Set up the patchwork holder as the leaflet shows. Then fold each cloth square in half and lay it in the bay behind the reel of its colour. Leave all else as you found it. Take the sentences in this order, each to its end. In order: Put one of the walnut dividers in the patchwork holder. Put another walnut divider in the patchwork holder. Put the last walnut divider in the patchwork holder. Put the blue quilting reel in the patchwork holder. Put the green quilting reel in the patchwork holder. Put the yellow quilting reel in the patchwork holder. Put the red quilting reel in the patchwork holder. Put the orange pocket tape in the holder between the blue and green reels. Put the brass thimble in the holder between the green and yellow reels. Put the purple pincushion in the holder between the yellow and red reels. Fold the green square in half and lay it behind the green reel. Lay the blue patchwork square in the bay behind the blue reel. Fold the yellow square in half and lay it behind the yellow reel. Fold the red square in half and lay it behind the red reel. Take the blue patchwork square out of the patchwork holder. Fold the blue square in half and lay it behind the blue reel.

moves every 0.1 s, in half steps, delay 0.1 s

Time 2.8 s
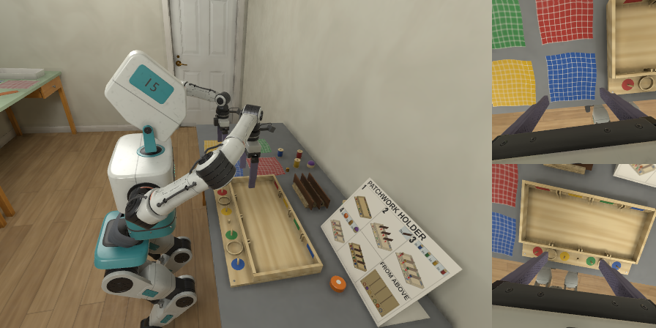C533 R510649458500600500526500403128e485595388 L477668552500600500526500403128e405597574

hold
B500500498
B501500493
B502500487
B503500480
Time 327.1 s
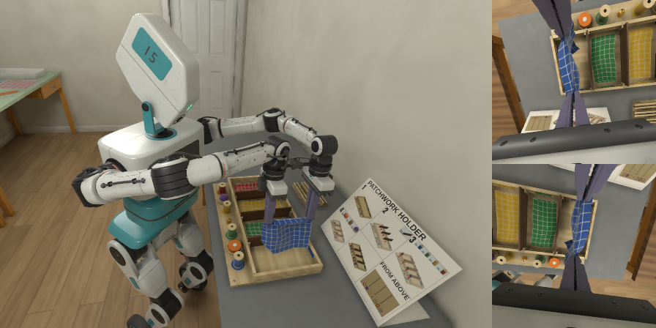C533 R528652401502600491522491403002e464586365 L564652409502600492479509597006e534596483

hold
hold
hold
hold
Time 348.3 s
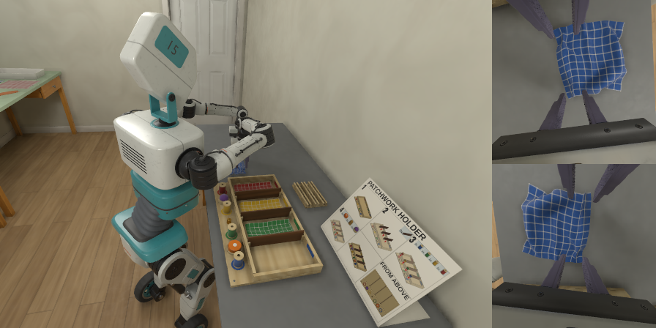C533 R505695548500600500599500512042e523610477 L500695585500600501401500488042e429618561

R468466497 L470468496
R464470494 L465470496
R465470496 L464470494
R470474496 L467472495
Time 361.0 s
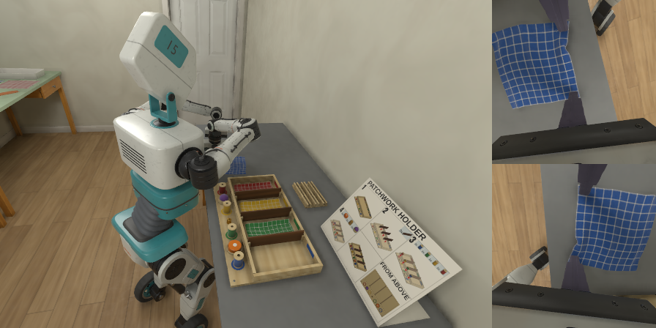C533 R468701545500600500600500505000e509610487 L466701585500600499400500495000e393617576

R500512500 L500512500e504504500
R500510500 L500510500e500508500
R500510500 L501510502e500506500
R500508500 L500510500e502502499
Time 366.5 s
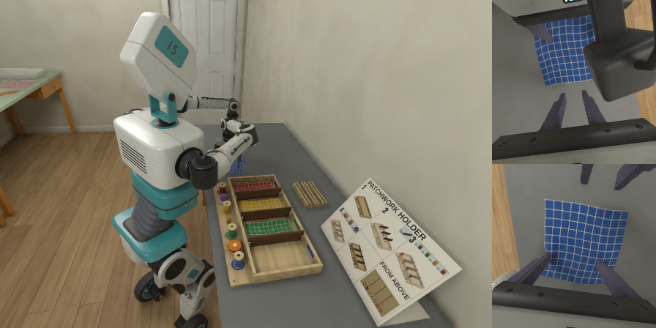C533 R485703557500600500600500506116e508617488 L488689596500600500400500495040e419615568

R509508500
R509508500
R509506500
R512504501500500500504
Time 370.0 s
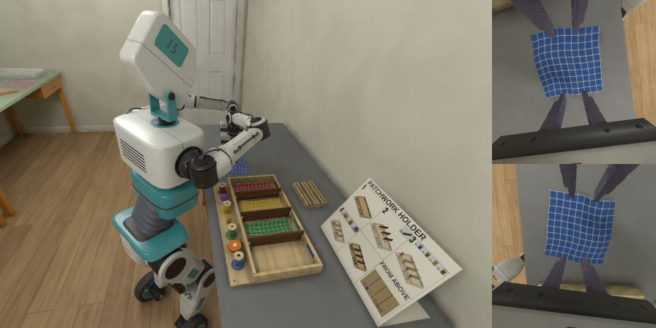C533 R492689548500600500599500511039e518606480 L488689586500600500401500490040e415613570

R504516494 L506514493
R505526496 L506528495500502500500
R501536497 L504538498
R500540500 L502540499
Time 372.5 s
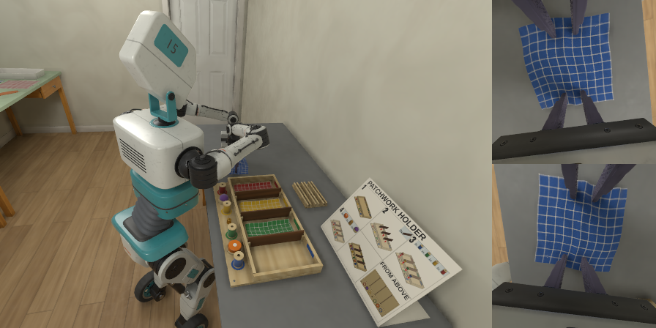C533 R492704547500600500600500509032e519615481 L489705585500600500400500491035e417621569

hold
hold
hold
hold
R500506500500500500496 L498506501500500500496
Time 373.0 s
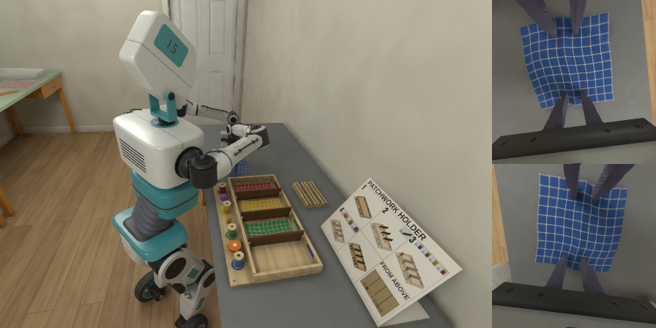C533 R492704547500600500600500509032e519615481 L489704585500600500400500491032e417621569

hold
hold
hold
hold
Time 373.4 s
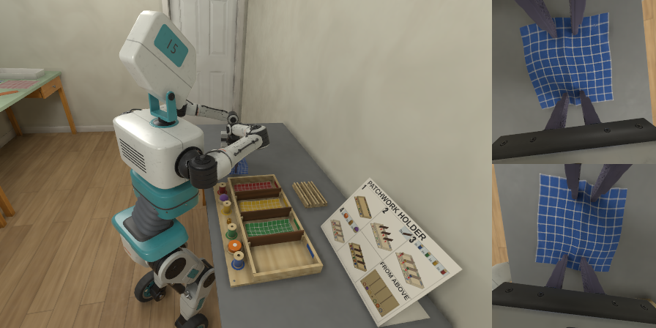C533 R492704547500600500600500509029e519615481 L489704585500600500400500491028e417621569

hold
R500506500500500500497 L498506501498500501497
hold
hold
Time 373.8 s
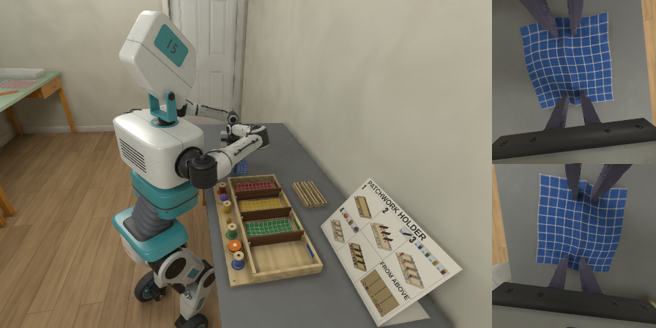C533 R492704547500600500600500509026e519615481 L489704585500600500400500491028e417622569

hold
hold
hold
R502506499500500500496 L500506500500500500496
hold
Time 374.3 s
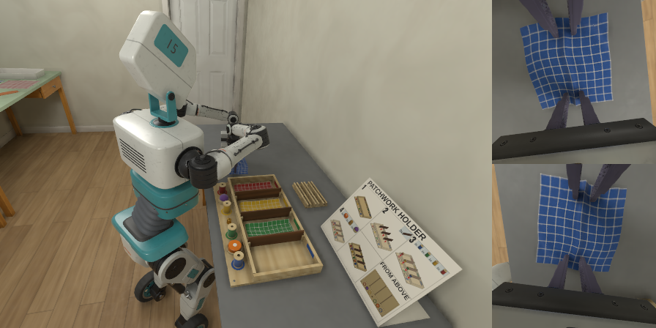C533 R492704547500600500600500509026e519615481 L489704585500600500400500491023e417621569

R502504499500500500496
hold
hold
hold
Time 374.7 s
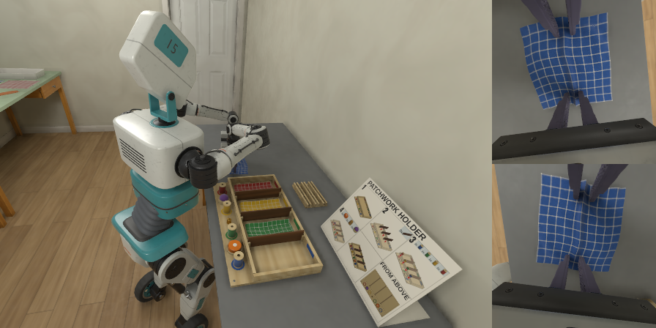C533 R492704547500600500600500509023e519614481 L489704585500600500400500491022e417621569

R500506500500500500496 L498504501500500500496
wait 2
L500504500
hold
R502504499
R502504499500500500497 L500504500498500501497
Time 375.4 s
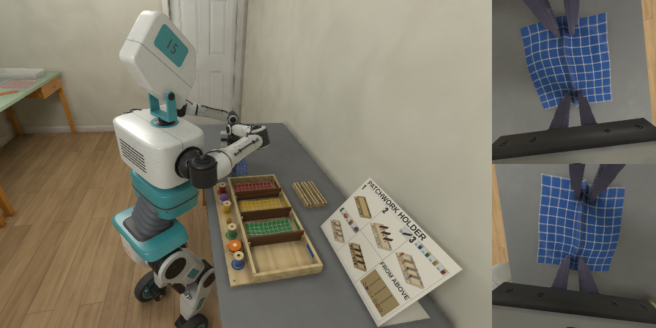C533 R492704547500600500600500509019e519614481 L489704585500600500400500491019e417621569

hold
hold
hold
R500504500498500501496 L500504500500500500496
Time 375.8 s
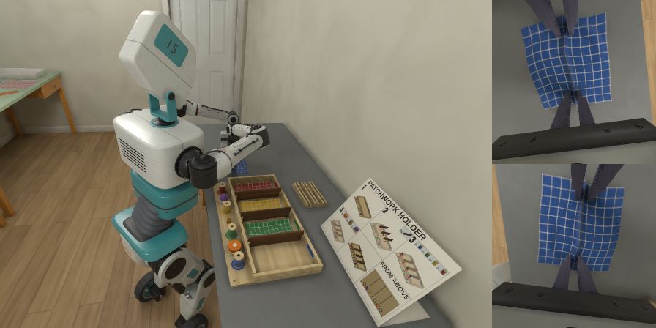C533 R492704547500600501600500509017e519614481 L489704585500600500400500491016e417621569

hold
hold
hold
R500504500500500500495 L498504501500500500496
hold
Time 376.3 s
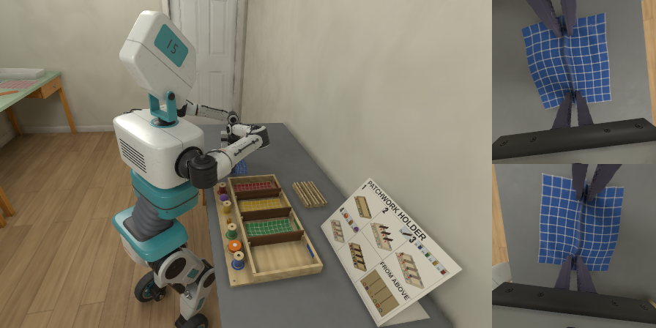C533 R492704547500600500600500509006e519615481 L489704585500600500400500491007e417621569

R500504500500500500503
L500504500
R500504500500500500495 L500504500498500501495
hold
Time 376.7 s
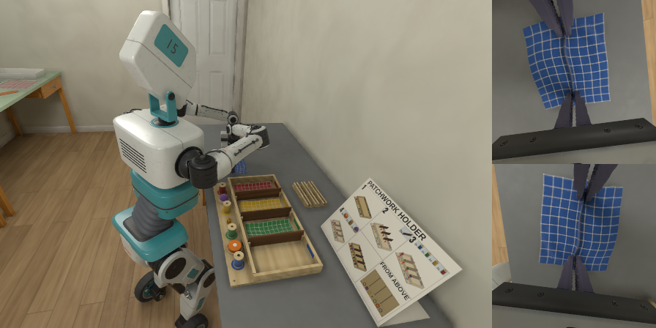C533 R492704547500600500600500509008e519615481 L489704585500600500400500491002e417622569

L500504500
hold
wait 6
R500496500 L500496500
R500486500 L500486500e501484502
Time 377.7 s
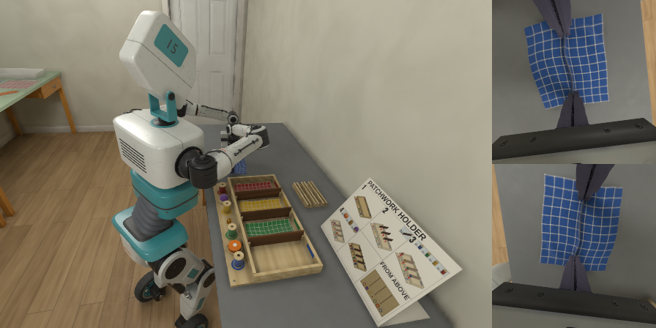C533 R492704547500600500600500509002e519614481 L489704585500600500400500491002e417621569

R500474500e499478498 L500474500
R502466499 L500466500
R500462500 L500462500
R499462498 L499462498
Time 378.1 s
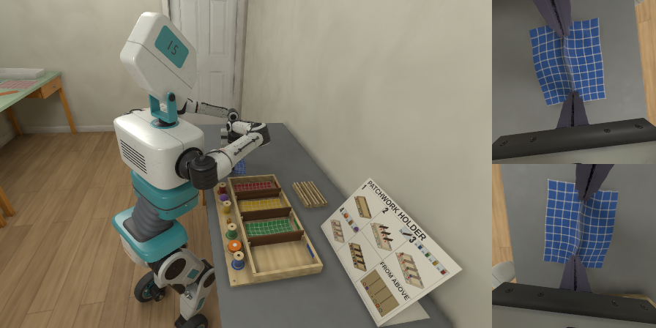C533 R492698547500600500600500509002e519610480 L489699585500600500400500491002e416617569

R500460500 L500460500
R500460500 L500458500
R500460500 L500460500
R500460500 L500460500
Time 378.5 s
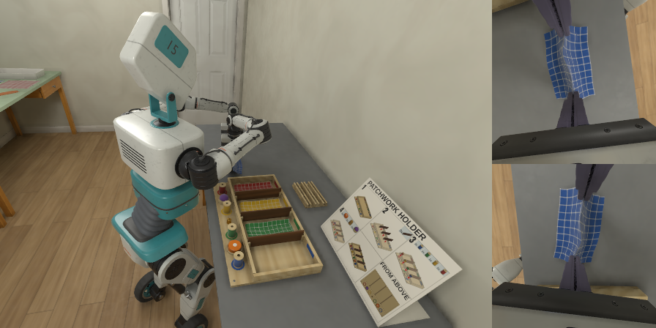C533 R492691547500600500600500509002e520607479 L489691585500600499400500491002e416614569

R500460500 L500460500
R500460500 L500460500
R502460499e496472495 L500460500
R500460500 L500460500
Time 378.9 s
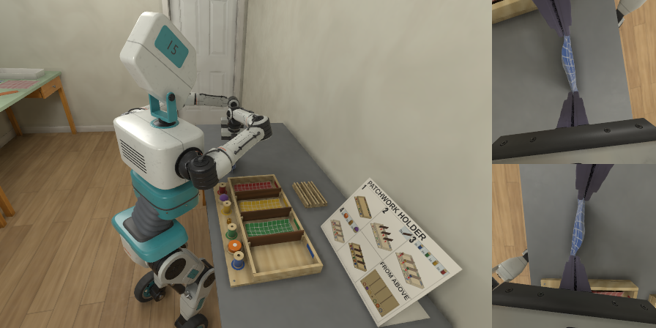C533 R492682547500600500600500509002e520603478 L489682585500600500400500491002e415610569

R500460500 L500460500
R500460500 L500460500
R500460500 L500460500
R500460500 L500460500e504474494
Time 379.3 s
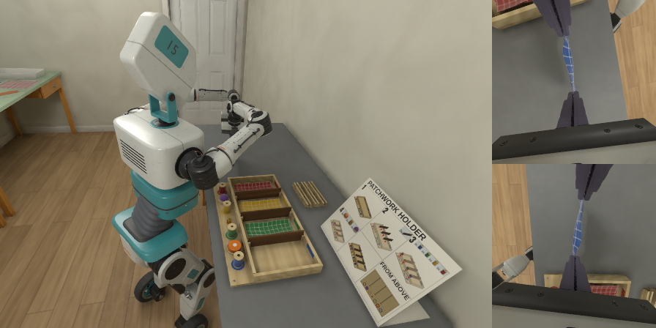C533 R492672547500600500600500509002e519597477 L489672585500600499400500491002e415605568

R501464502 L500464500
R500470500 L500470500
R500478500 L500478500
R500484500 L500484500
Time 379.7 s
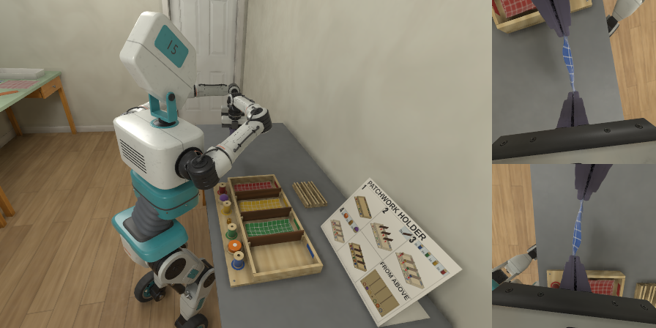C533 R492664547500600500600500509002e518594477 L489664585500600499400500491002e416601567

R500492500 L500492500
L500498500
R500500500
hold
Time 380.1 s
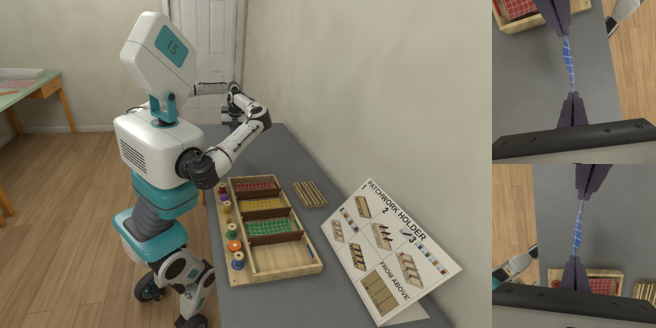C533 R492663547500600500600500509002e518593476 L489663585500600499400500491002e416601567

hold
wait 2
L500500500 B500500496
B500500490
B500500482
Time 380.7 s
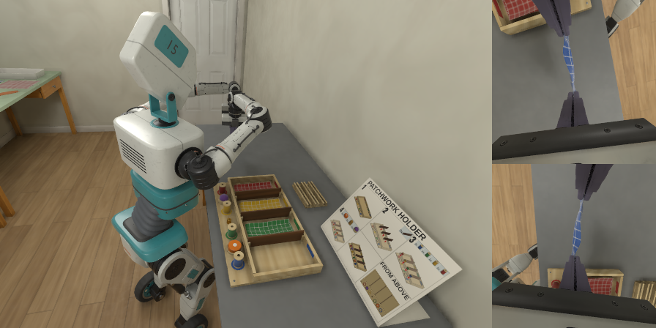C533 R493663547500600500600500508002e518593476 L490663584500600499400500492002e416601567

B500500475
L502500499 B500500468
R502500499 B500500462
L502500499 B500500455
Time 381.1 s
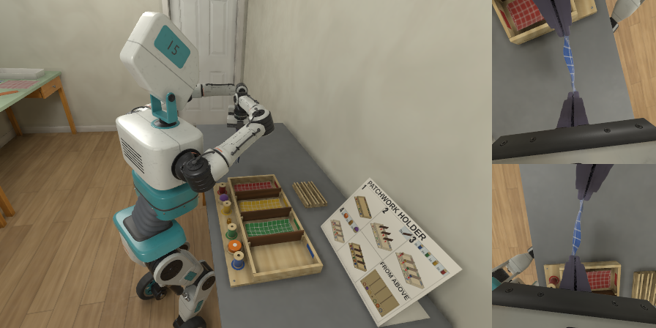C533 R501663540500600500600500500002e520593469 L501663578500600499400500500002e425601567

L502500499 B500500449
B500500444
L501500497502500499500 B500500439
B500500434
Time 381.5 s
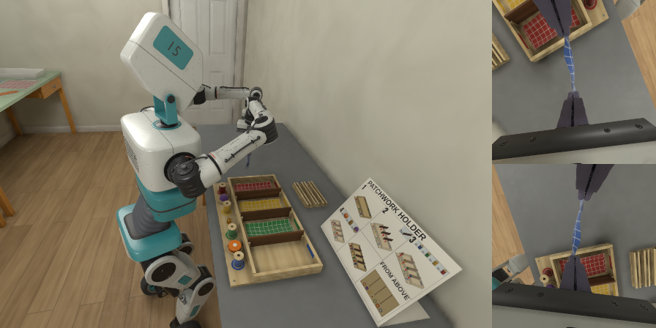C533 R516663523500600500598500481002e521593448 L524663560500600500402500519002e449601563

R501500497 B500500429
B500500426
B500500423
B500500421
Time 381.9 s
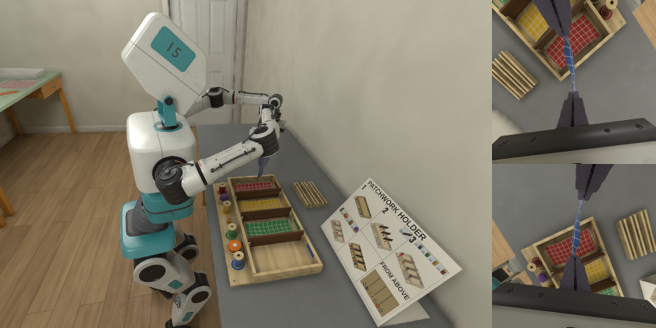C533 R531663499500600500591500460002e519593425 L546663533500600500408500540002e473601554

B500500419
B500500418
B500500418
B500500418
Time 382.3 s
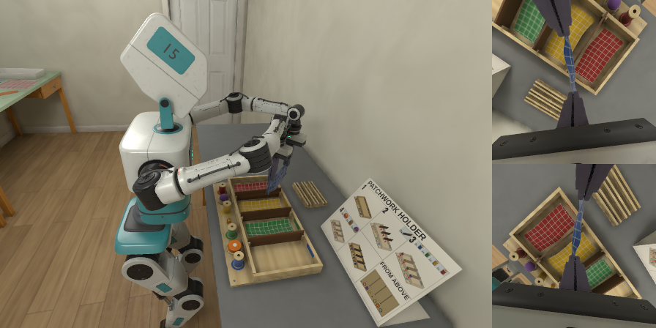C533 R539663473500600500580501441002e512593406 L561663504500600500420500559002e492601541

B500500418
B500500420
B500500422
B500500425
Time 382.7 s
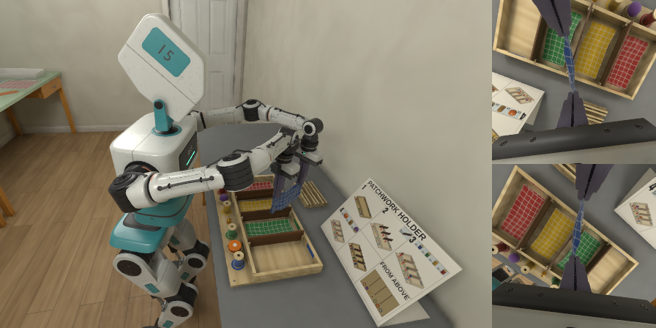C533 R540663439500600501561501421002e494593380 L570663462500600500439500579002e517601515

B500500429
B500500433
B500500437
B500500441
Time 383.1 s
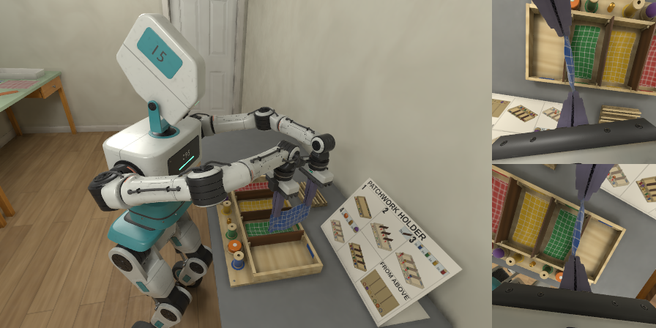C533 R536663414500600501543501410002e478593366 L570663430500600500457500590002e528601493

R501500502 B500500447
B500500453
L501500502 B500500460
B500500466
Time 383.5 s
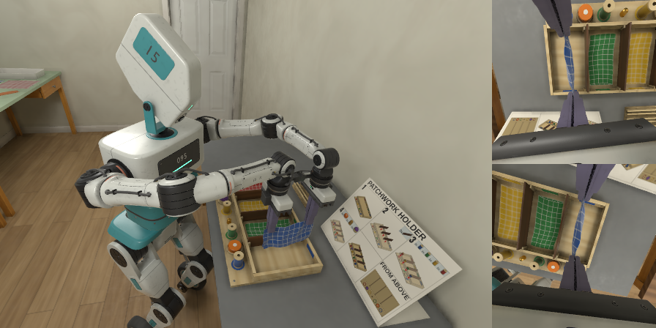C533 R530663399500600500530500405002e468593359 L566663410500600500470500595002e532601480

B500500473
L501500502 B500500480
R501500502 B500500487
B500500494
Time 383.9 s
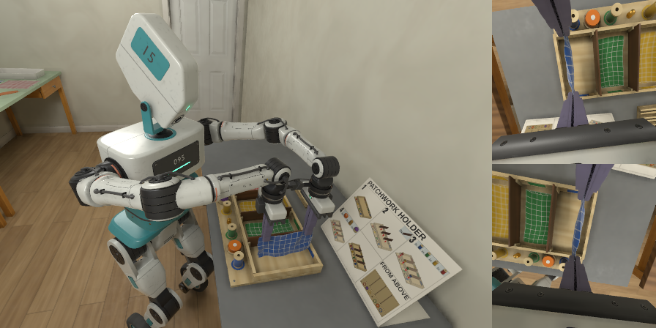C533 R526663391500600500523500403002e460593356 L562663399500600500477500597002e535601470

R501500502 L501500502
hold
hold
hold
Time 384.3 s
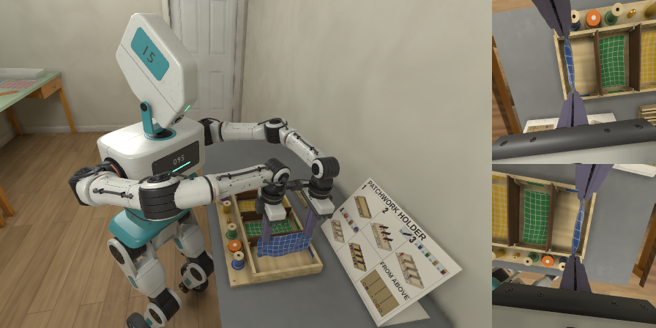C533 R526663391500600500523500403002e459593356 L562663399500600500477500597002e535601469

hold
hold
hold
hold
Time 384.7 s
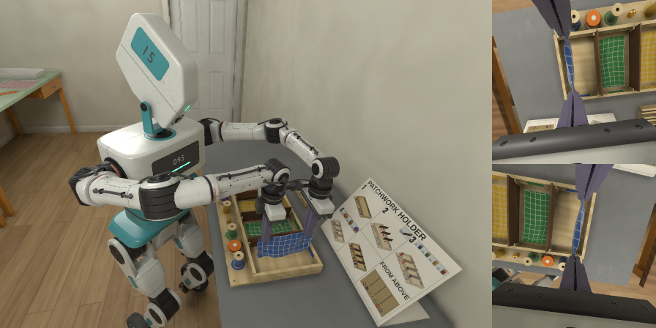C533 R526663390500600500523500403002e459593356 L562663399500600500477500597002e535601469

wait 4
R503504497 L503504497
R508508494 L508508494
R511514491 L511514491
R513516490 L514516487
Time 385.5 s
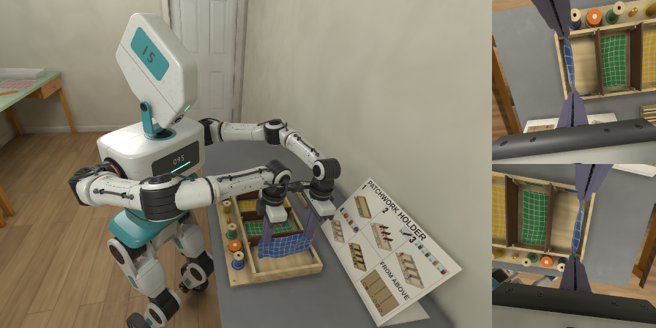C533 R527664389500600500522500403002e460595356 L564664398500600500477500597002e535602467

R517518488 L516520486
R517522488499502498500 L516522486500502500500
R513524490 L514524487
R509526491 L509526491
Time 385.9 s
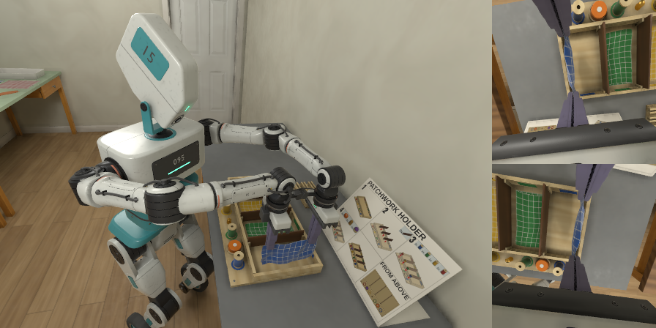C533 R530668387500600500522500402002e461597357 L567668395500600500478500598002e533604463

R504530494 L505528496
R501530497 L503530497
R500530500 L499532498
R500530500 L500530500
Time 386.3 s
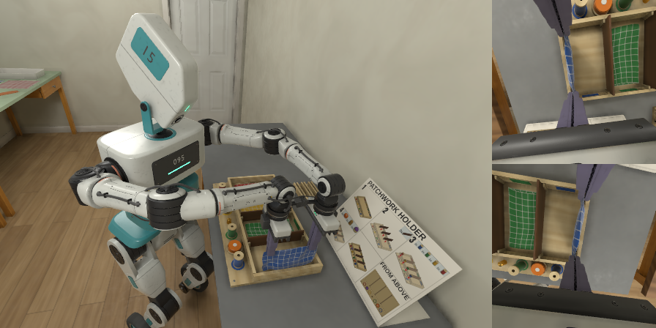C533 R531675386501600500522500402002e462601356 L567675394500600500478500598002e533608461

R499526507497500499500 L499526507497500499500
R498524514496500500500e508502512 L496522515495500498500
R496518520493500499500e509498516 L496518521493500499500
R495514524493500499500e507496515 L495516524494500501500e512500547
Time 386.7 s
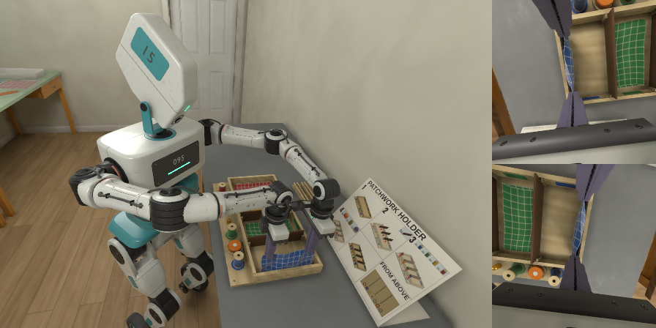C533 R530681389501600497522497402002e463603358 L567681397501600497478504598002e536611468

R494514525495500498500 L494514525494500501500e513498544
R492514526496500500500 L494512525495500498500
R494514525496500500500 L494514525495500498500
R494516525493500499500 L494514525496500500500
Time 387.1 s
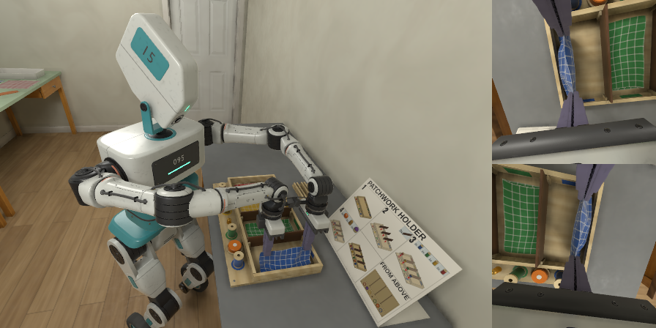C533 R529683393501600493522493403002e464603360 L566684402502600493478507597002e539610476

R495514522 L495514522496500500500
R497512519495500498500 L497512519496500500500
R498510514 L498510514496500500500
R498508510497500499500 L497508508
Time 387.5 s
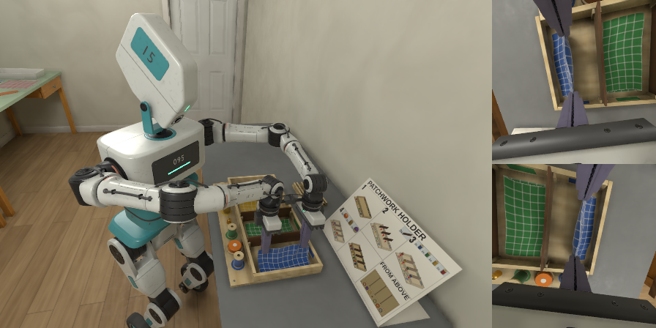C533 R528687398503599489522489403002e466603364 L565686406502599489478511597002e540612484

L497504503
hold
hold
hold
R500502504 L500502504
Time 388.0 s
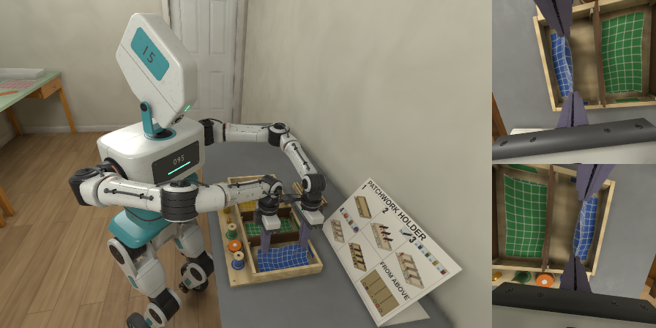C533 R528687399503599488522488403002e466603364 L564687407502599489478512597002e540612486

R497508508 L499508507499500498500
R497512512 L497512512497500499500
R498514514498500501500 L498516514
R497516517497500499500 L496518515
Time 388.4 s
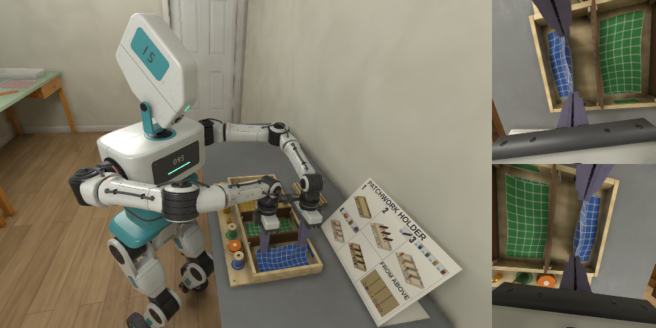C533 R527690401503599488522487403002e467605366 L564690409503599487478513597002e541613489

R496520515 L497518517
R496520515 L497518517497500499500
R496522515 L498520514
R498524514498500501500 L497524512
